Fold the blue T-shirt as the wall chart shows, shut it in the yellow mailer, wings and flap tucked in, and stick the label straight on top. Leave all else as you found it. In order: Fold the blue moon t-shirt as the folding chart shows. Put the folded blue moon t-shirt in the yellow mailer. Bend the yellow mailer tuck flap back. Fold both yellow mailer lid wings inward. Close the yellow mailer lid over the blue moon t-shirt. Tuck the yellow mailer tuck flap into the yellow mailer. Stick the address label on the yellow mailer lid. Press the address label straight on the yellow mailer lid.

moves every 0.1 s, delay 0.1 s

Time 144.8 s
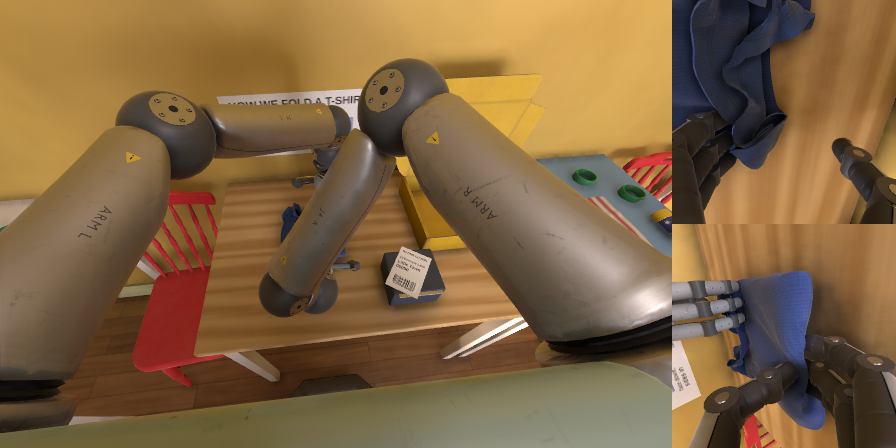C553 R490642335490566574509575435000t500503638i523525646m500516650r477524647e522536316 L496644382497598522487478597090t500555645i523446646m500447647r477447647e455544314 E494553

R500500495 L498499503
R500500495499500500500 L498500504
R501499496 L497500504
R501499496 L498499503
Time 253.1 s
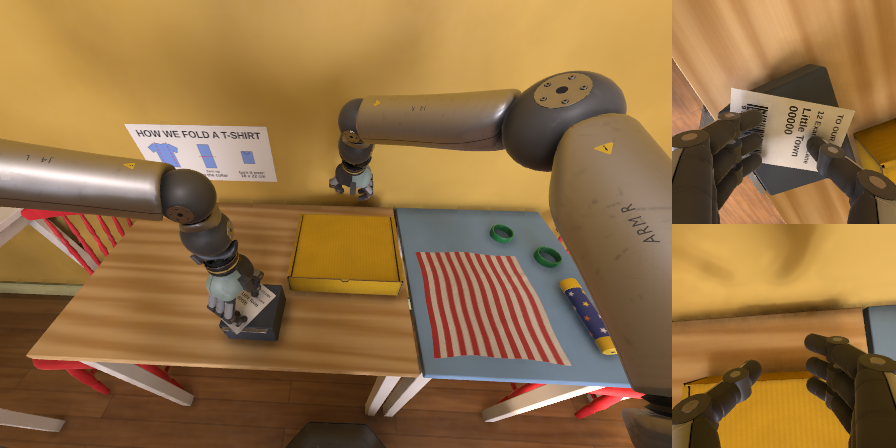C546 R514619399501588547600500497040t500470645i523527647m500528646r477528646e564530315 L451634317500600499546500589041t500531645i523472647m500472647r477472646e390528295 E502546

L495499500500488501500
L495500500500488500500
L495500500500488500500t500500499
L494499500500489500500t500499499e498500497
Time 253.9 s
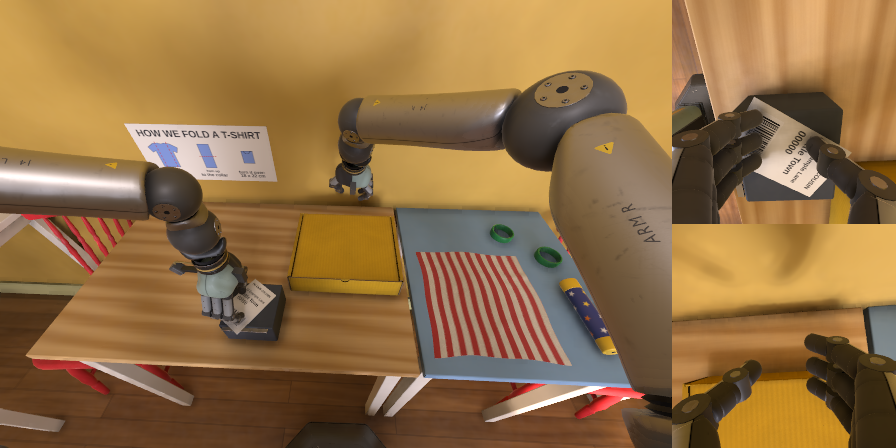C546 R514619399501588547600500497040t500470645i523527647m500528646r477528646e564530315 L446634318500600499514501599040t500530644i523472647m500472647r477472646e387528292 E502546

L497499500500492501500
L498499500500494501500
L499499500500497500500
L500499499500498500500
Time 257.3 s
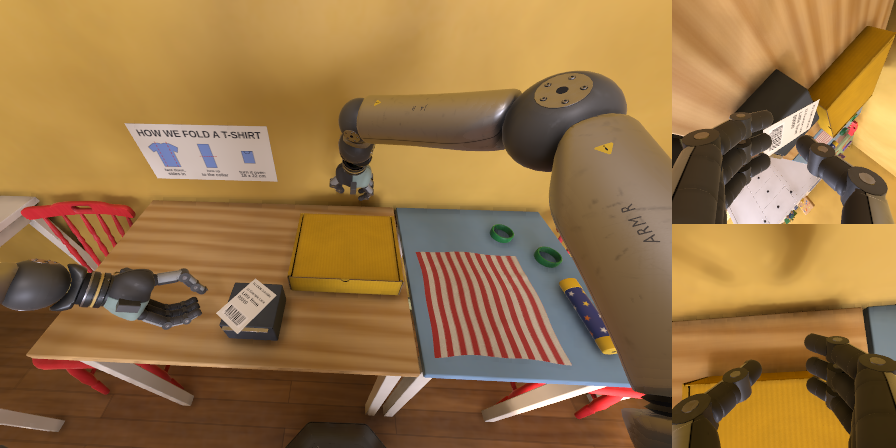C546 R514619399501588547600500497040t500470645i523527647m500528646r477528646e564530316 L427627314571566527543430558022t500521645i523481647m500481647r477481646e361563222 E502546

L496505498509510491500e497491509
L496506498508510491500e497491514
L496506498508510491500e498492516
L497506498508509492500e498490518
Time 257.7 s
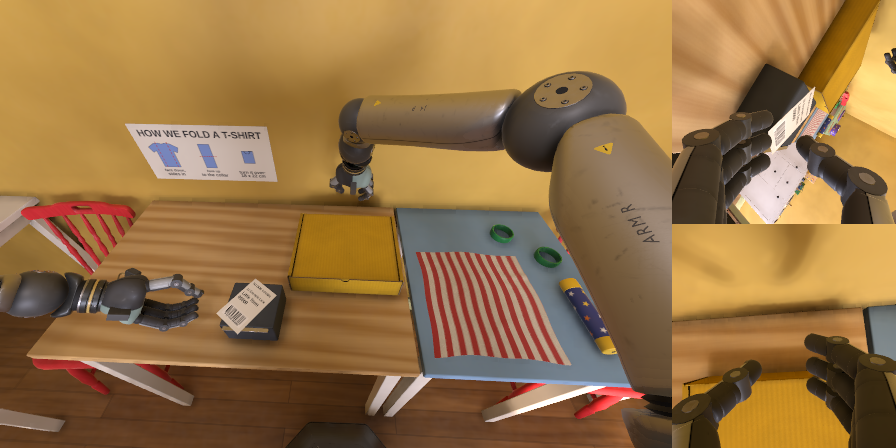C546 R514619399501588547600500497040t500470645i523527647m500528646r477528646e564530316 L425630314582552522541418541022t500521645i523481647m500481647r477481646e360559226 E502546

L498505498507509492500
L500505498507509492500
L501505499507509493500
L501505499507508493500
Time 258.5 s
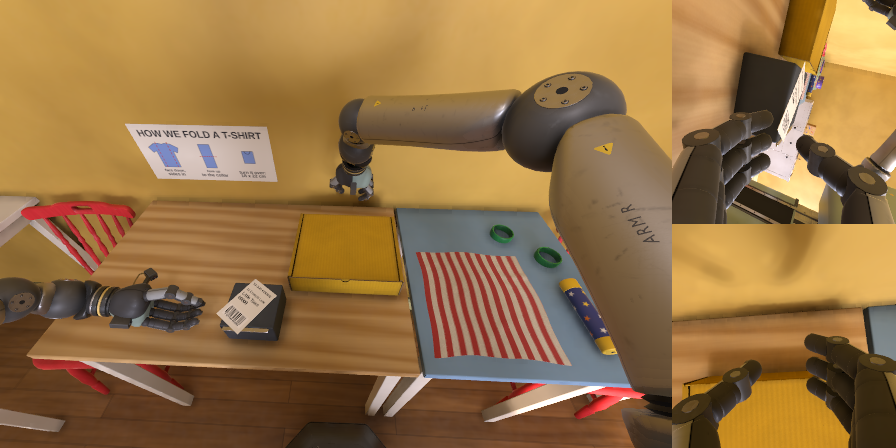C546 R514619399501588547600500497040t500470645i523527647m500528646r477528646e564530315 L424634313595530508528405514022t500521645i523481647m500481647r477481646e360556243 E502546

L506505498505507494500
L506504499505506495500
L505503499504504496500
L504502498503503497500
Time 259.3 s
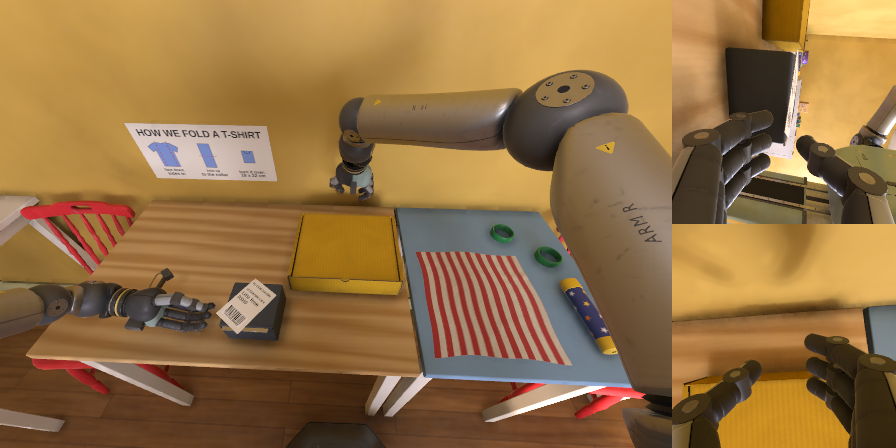C546 R514619399501588547600500497040t500470645i523527647m500528646r477528646e564529315 L428637312598517498517401500022t500521645i523481647m500481647r477481646e362560254 E502546

hold
Lt500498500i500502500m500502500r500501500
L502499499t500495500i500505500m500505500r500505500
L504499499
L506499499t500499500i500501500m500501500r500499500
L508500498t500495498i500503499m500503499r500502499
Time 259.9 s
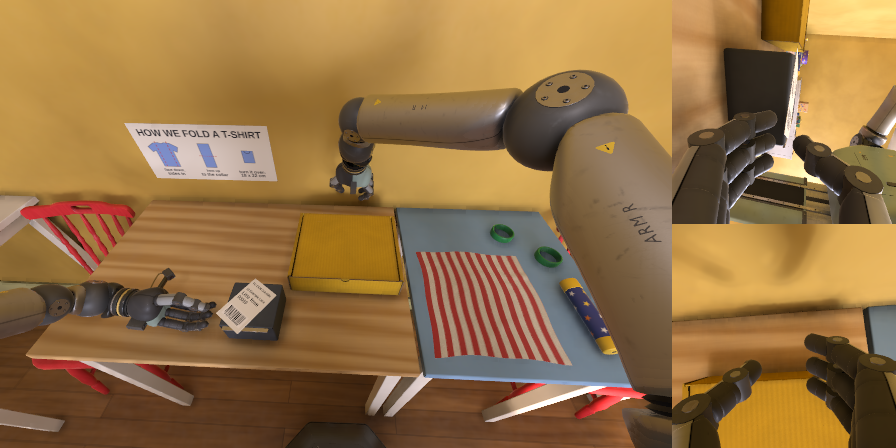C546 R514619399501588547600500497040t500470645i523527647m500528646r477528646e564529315 L429638312598517498517401500014t500517645i523485647m500485647r477484646e362560254 E502546

L510500498t500499500i500501500m500501500r500501500
L512499499t500497499i500502499m500502499r500502500
L511499499t500493498i500504499m500504499r500504499
L509500499t500490496i500506498m500506498r500505498
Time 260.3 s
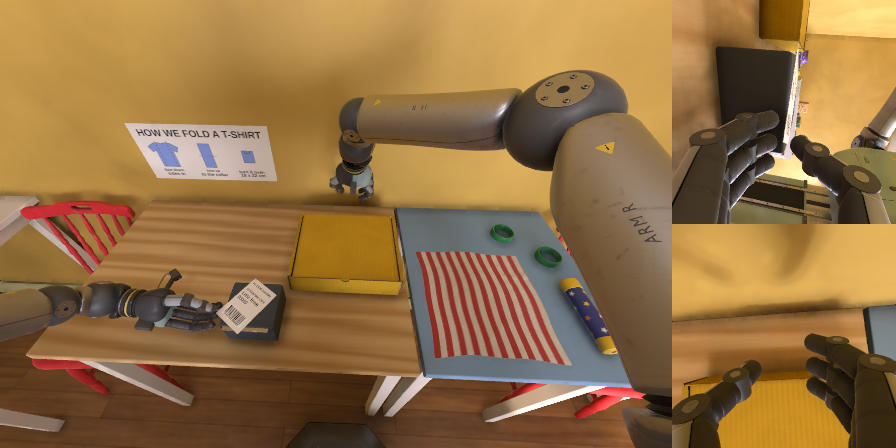C546 R514619399501588547600500497040t500470645i523527647m500528646r477528646e564529315 L433638312598517497517401500011t500515644i523486646m500486646r477485646e363561255 E502546

L507500498t500502501i500499501m500499501r500501501
L505499498r500499501
hold
hold
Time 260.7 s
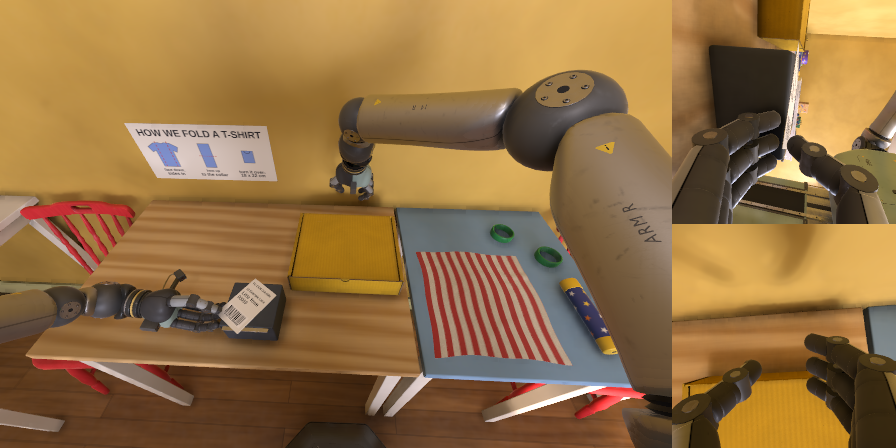C546 R514619399501588547600500497040t500470645i523527647m500528646r477528646e564529315 L435638312598517498517401500008t500513644i523487647m500487646r477487646e363561255 E502546

hold
Lt500490498i500495499m500510496r500494500
hold
Lt500490498i500495500m500510496r500494500
L501499499i500495500m500509495r500496500
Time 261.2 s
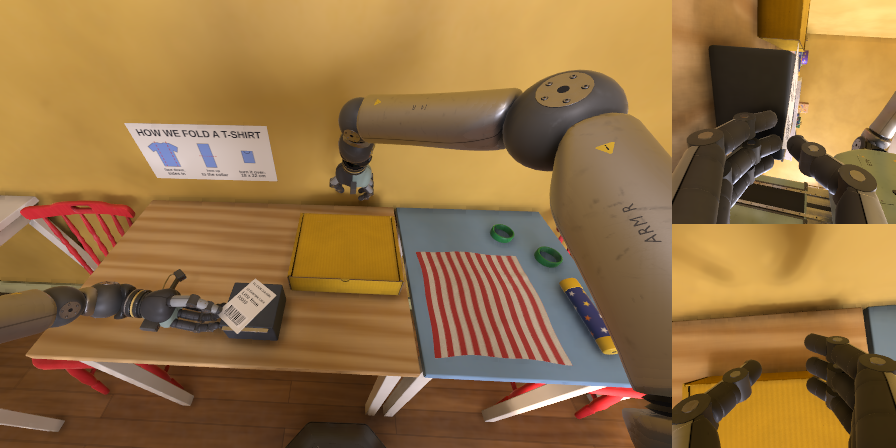C546 R514619399501588547600500497040t500470645i523527647m500528646r477528646e564529315 L435638312598517498517401500000t500509644i523483646m500493644r477482646e363561255 E502546

Lt500492497
Lt500490496i500498500
Lt500488495m500509496
Lt500487494
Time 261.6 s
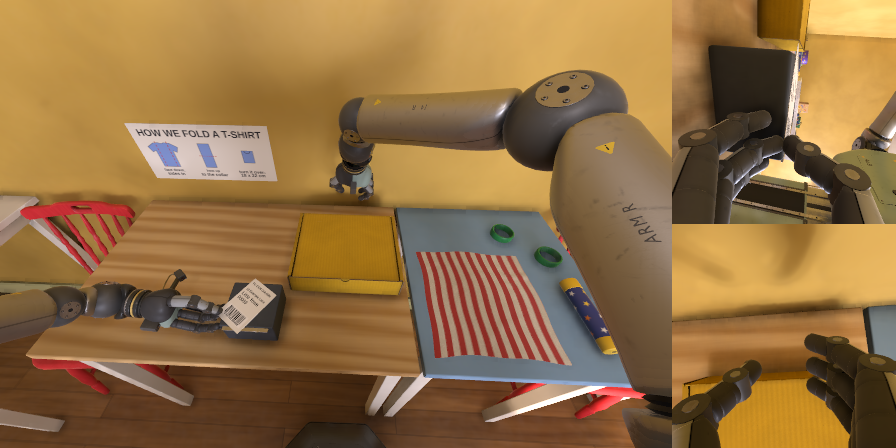C546 R514619399501588547600500497040t500470645i523527647m500528646r477528646e564529315 L435638312598517498517401500000t500507644i523479646m500493644r477479646e363561255 E502546

Lt500487494
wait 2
L500499499
L500498499
L500496499
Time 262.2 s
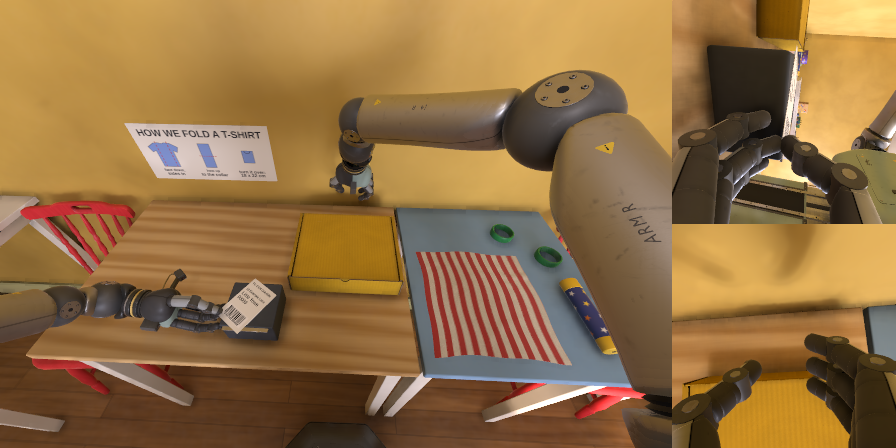C546 R514619399501588547600500497040t500470645i523527647m500528646r477528646e564530315 L435638312599517498517401500000t500505643i523479646m500492644r477479646e363561255 E502546

L500493499
L500491499
L500490499
L500489499
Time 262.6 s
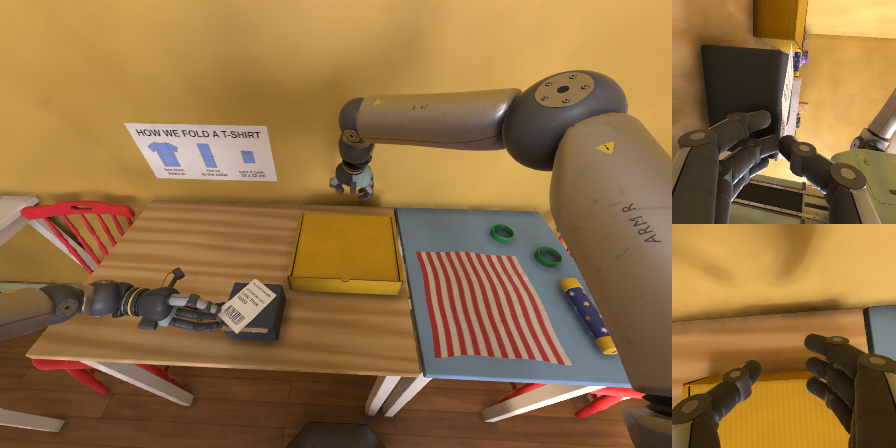C546 R514619399501588547600500497040t500470645i523527647m500528646r477528646e564529315 L435635312598517498517402500000t500503643i523479646m500490645r477479646e362560253 E502546

L499488499
L499488498t500503499
L499488498t500506500
L499490498t500508500
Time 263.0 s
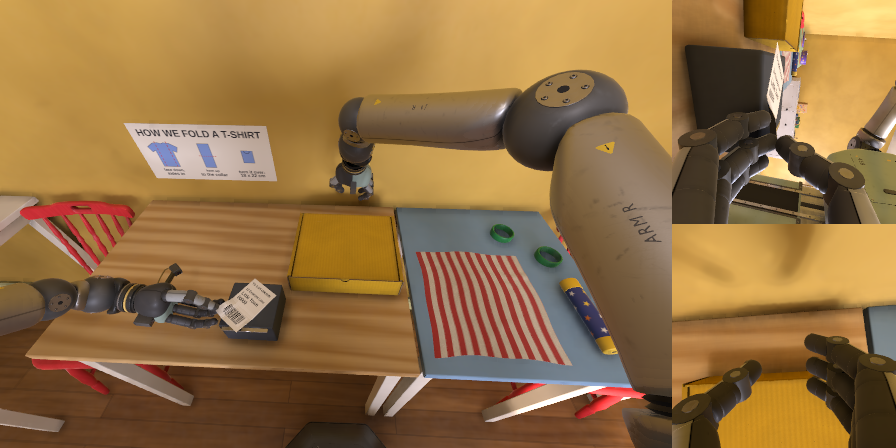C546 R514619399501588547600500497040t500470645i523527647m500528646r477528646e564529315 L435632312598517498517402500000t500502642i523479646m500488646r477479646e361558251 E502546

L500492499t500508501
L501494500t500503501
L502496499t500497501
hold
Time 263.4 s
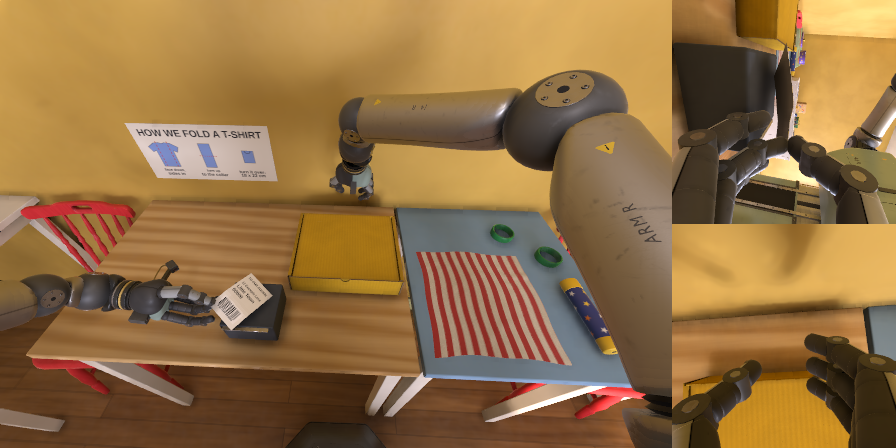C546 R514619399501588547600500497040t500470645i523527647m500528646r477528646e564530315 L435628312598517498517401500000t500512644i523479646m500498642r477479646e361558249 E502546

L501498499
hold
hold
R502499498 L501498499
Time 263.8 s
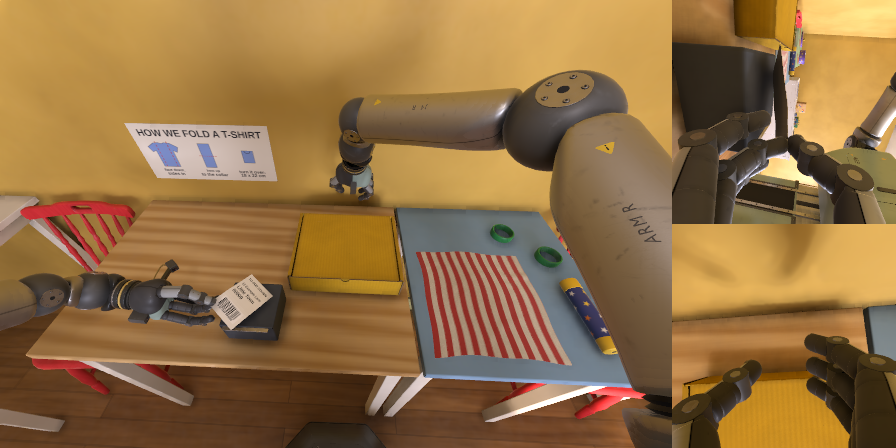C546 R514619399501588547600500497040t500470645i523527647m500528646r477528646e564529315 L435628312598517498517401500000t500511645i523479646m500497643r477479646e361558249 E502546

R504499497499500501500 L501496499
R506498495498499502500 L501493499
R508498493497499503500 L501491499
R511498492496499504500 L501490499
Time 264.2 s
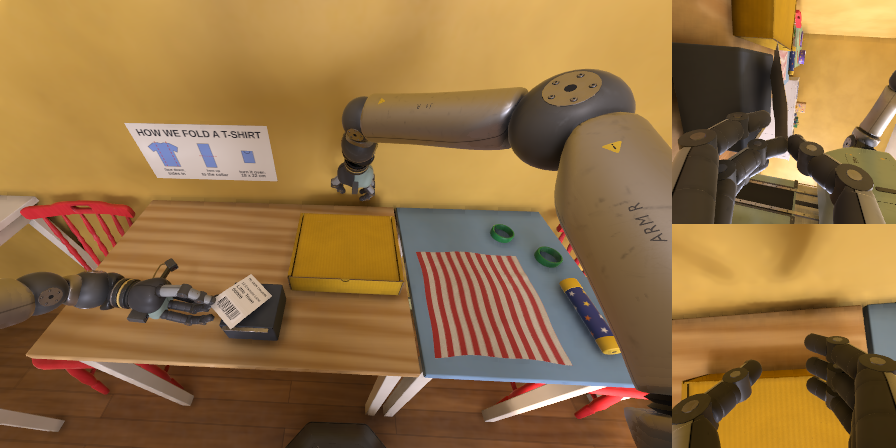C546 R516619398500589545600501498040t500470645i523527647m500528646r477528646e566529315 L435627312599517498517401500000t500511645i523479646m500497643r477479646e361557248 E502546

R512499490495499504500 L501489499
R514498489494499505500 L502487499
R514498488493499505500 L502485500500499500500
R515498488493499505500 L502485500500498500500
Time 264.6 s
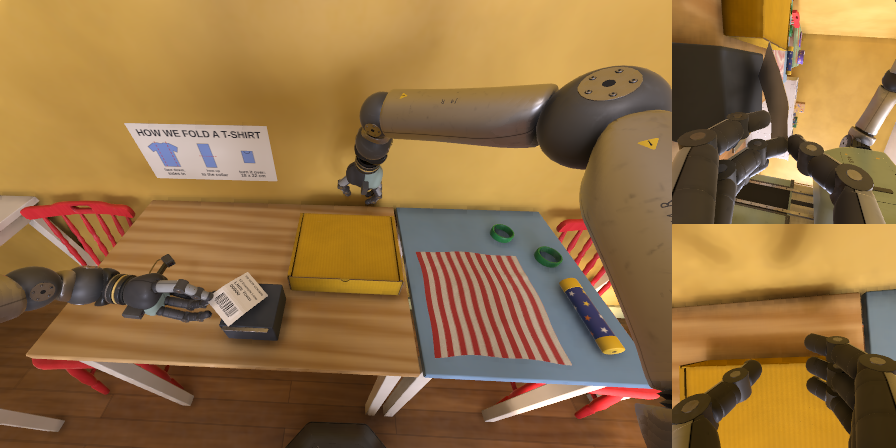C546 R520618394494592538600507499040t500470645i523527647m500528646r477528646e574528314 L435622312599517498517401500000t500511645i523479646m500497643r477479646e360556246 E502546

R515499487493499505500 L503485500
R516498488493498506500 L504486502500498500500
R516498488493498506500 L506487503500497500500
R516498488493499505500 L514488505500496500500
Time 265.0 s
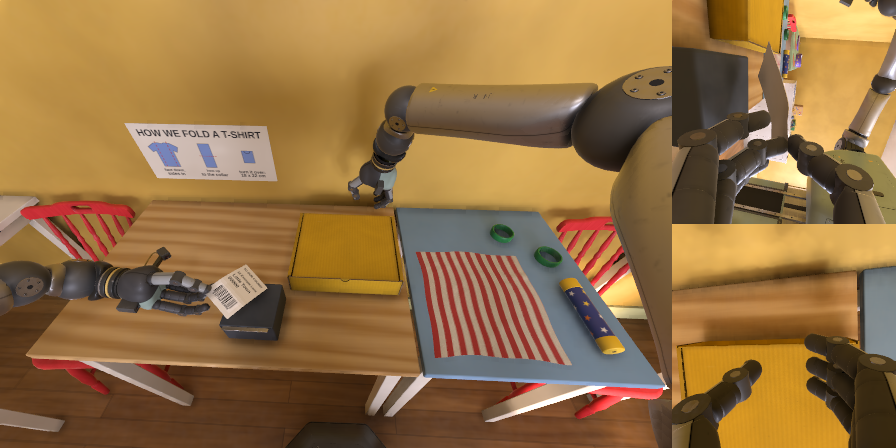C546 R526618389486595528599515500040t500470645i523527647m500528646r477528646e583528313 L436616313599517501517401500000t500511645i523479646m500497643r477479646e360556242 E502546

R516498488493499505500 L521488509501494500500
R515499488493499505500 L528489513500492500500
R516499488493499505500 L534490516500491500500
R516499488493498506500 L539491518500490500500
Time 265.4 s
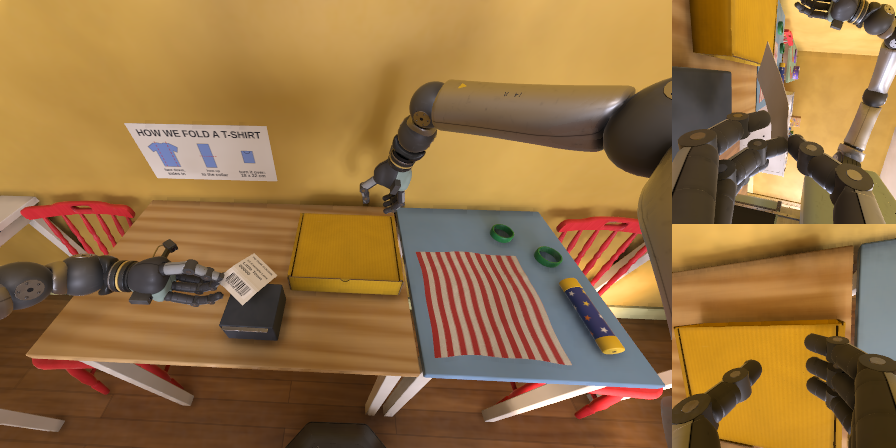C546 R533618384478596518597522499040t500470645i523527647m500528646r477528646e591529311 L444611318598517509517401502000t500511645i523479646m500497643r477479646e360556240 E502546

R516499488493498506500 L541492519500490500500
R514499489494499505500 L539494518500490500500
R512499490495499504500 L537496518500490500500
R510499491496499503500 L535497517500491500500e507501530
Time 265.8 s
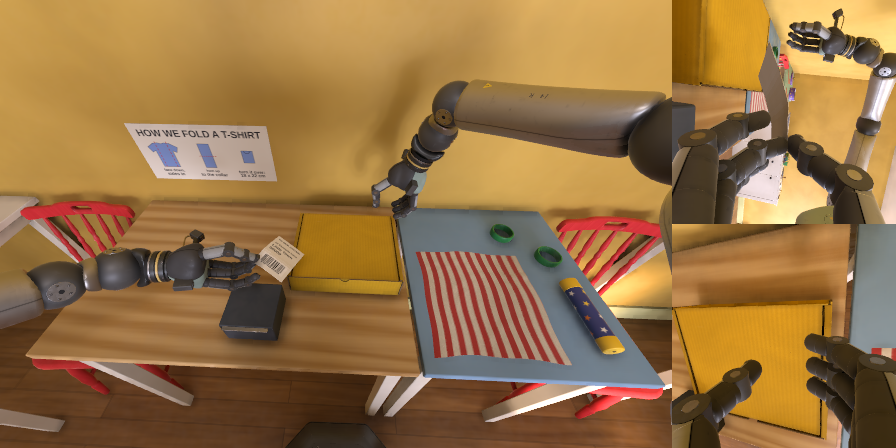C546 R539617379470595507595530498040t500470645i523527647m500528646r477528646e597530309 L461608327596517523517401504000t500511645i523479646m500497643r477479646e360556248 E502546

R509499493496500502500 L533499517500491500500
R506499495497500502500 L532500517501491500500
R504499496498499502500 L531501517500491500500
R503499497 L530501517500492501500
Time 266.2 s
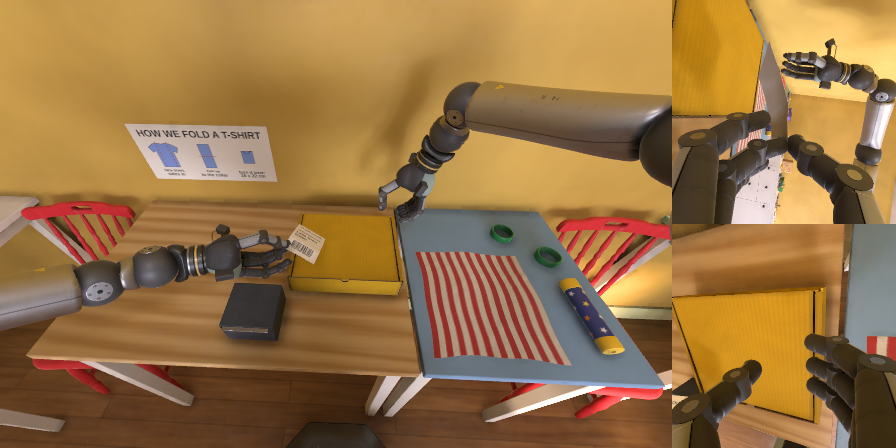C546 R542617376466594501594534497040t500470645i523527647m500528646r477528646e600531308 L477608337591517537515401506000t500511645i523479646m500497643r477479646e365558263 E502546

L529502516500492501500
L527502515500493500500
L524503513500494500500e517506529
L521503512501494500500
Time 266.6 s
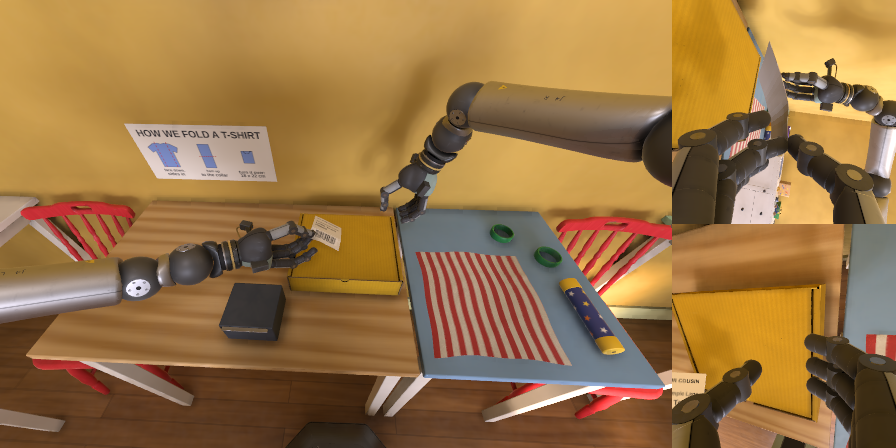C546 R543617376466594501594534498040t500470645i523527647m500528646r477528646e600531307 L487609344587517545515402508000t500511645i523479646m500497643r477479646e369561273 E502546

L518503511500495500500
L515503509500496500500
L512502506500496500500
L509501504500497500500
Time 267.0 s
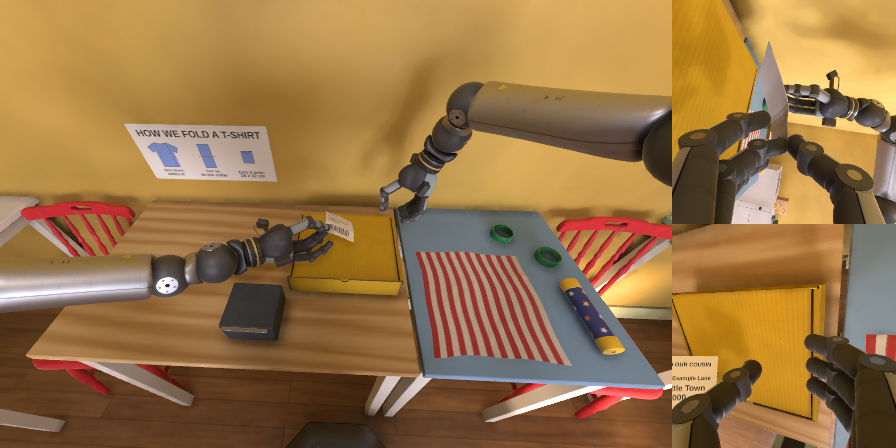C546 R543617376466594501594534498040t500470645i523527647m500528646r477528646e600531307 L496611350583517552515402509000t500511645i523479646m500497643r477479646e376564283 E502546

L506501503
L503500501500499500500
L501500500
hold
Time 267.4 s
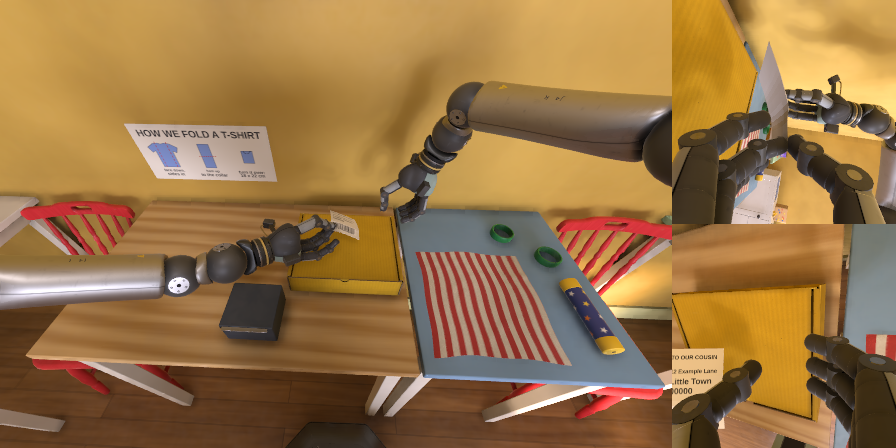C546 R543617376466594501594534498040t500470645i523527647m500528646r477528646e600531307 L498612352582517554514402510000t500511645i523479646m500497643r477479646e377565285 E502546

hold
L501499499500500501500
L501499500499500501500
L502500502498501502500
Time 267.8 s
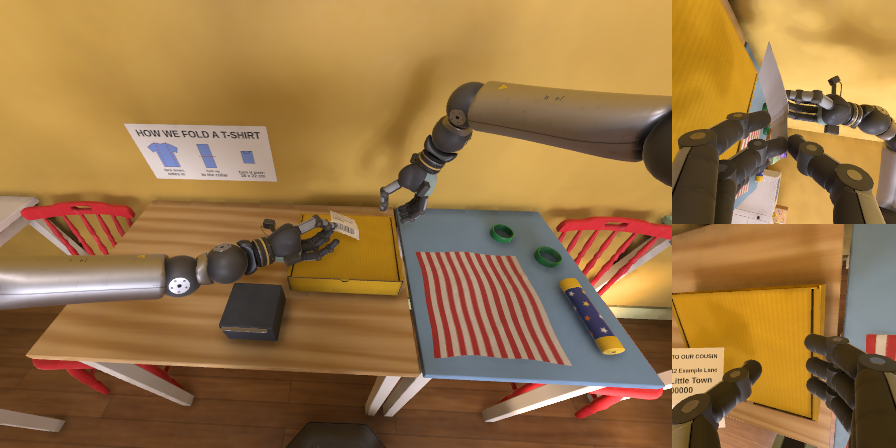C546 R543617376466594501594534498040t500470645i523527647m500528646r477528646e600531307 L498612352582518555515402510000t500511645i523479646m500497643r477479646e377565285 E502546

L503501503497501503500
L504501504496501503500
L505501504495501504500
L505502505494501505500
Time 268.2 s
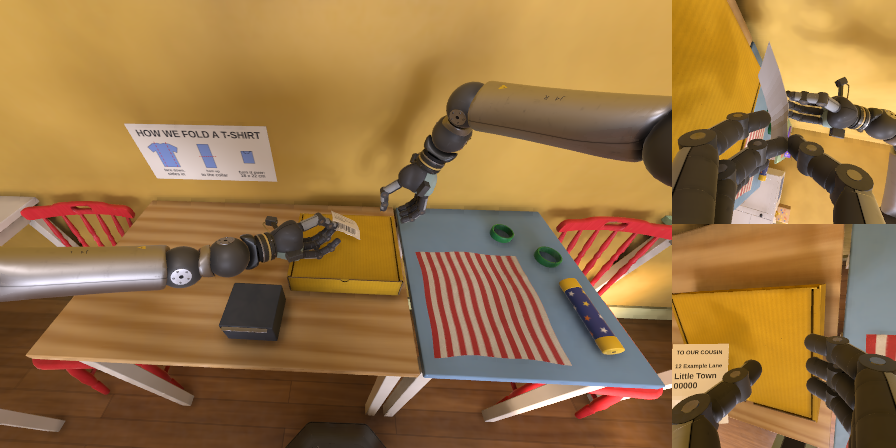C546 R543617376466594501594534498040t500470645i523527647m500528646r477528646e600531307 L499613354582523553518403514000t500511645i523479646m500497643r477479646e378563287 E502546

L505502506494501505500
L505502506494501504500
L505501505494500504500
L504500504495500504500
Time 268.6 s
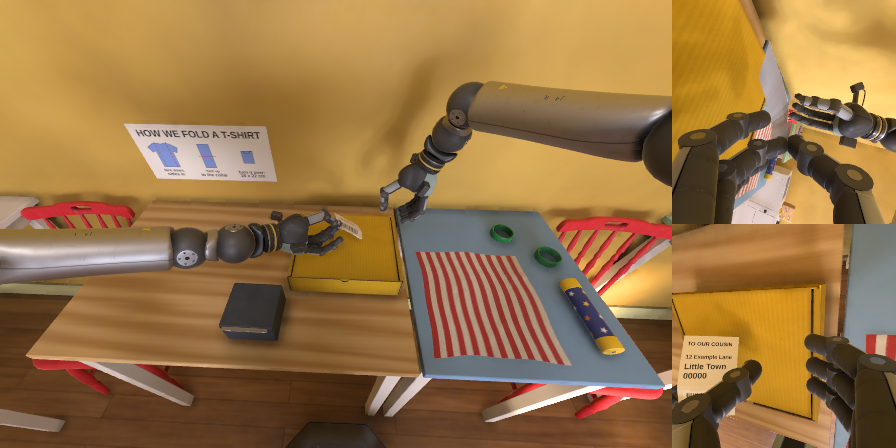C546 R543617376466594501594534498040t500470645i523527647m500528646r477528646e600531307 L501614356581533549524406523000t500511645i523479646m500497643r477479646e381559290 E502546

L503500503496501503500
L502501502497501502500
L502500501499500502500
hold
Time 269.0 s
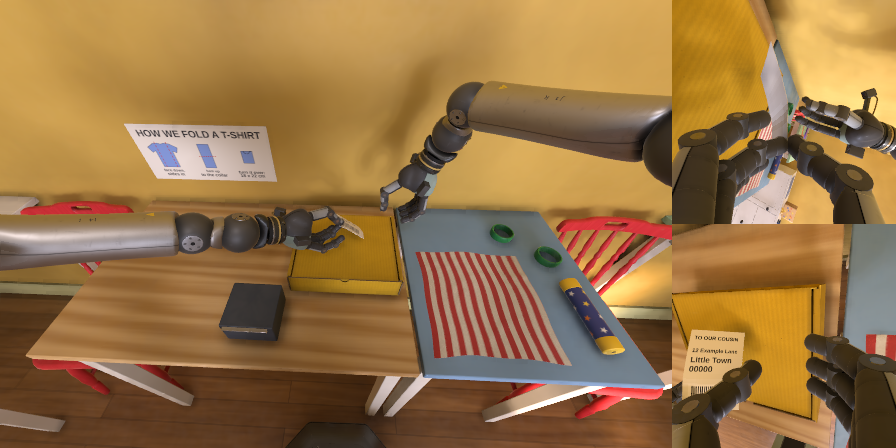C546 R543617376466594501594534498040t500470645i523527647m500528646r477528646e600531307 L503615358580540546529409529000t500511645i523479646m500497643r477479646e383556293 E502546

hold
hold
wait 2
L500500498
hold
